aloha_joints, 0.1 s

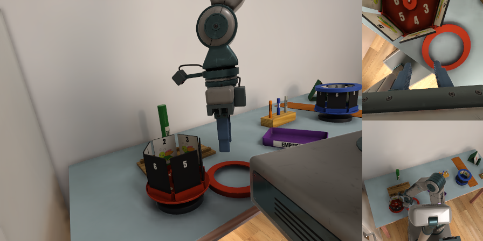R joints -20 16 28 143 -18 24 4, 269 211 140, 0 0 -100, 86 -51 0, 42. Torso joints 522. Camera -104 379 311, 94 -20 -27, -24 -96 -12
[-0.344, 0.274, 0.484, 2.503, -0.313, 0.418, 0.062, 0.38, 0.522]

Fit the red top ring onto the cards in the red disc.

[-0.488, 0.391, 0.298, 2.554, -0.515, 0.243, 0.195, 0.38, 0.522]
